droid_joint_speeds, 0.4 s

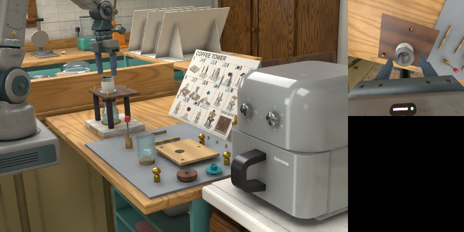R joints -33 10 -14 116 3 54 -3, 444 146 1121, 1 0 -100, 36 -93 0, 66. Torso joints 599. Base. Camera -154 -1482 1422, 46 85 -27, 87 -48 -5

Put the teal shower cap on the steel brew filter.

[0.29, -0.07, -0.19, 0.07, 0.01, 0.00, -0.14, 0.64, 0.000, 0.000, 0.000, 0.000]
